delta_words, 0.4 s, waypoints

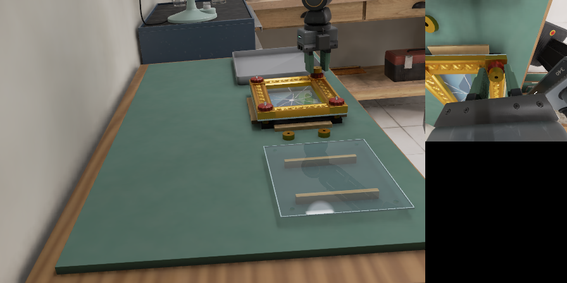R 258 358 1213, 0 100 0, 98 0 18, 31. Base. Camera 448, -3 42 91, 100 8 0

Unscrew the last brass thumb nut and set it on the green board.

R right 0 cw 55 B500500500
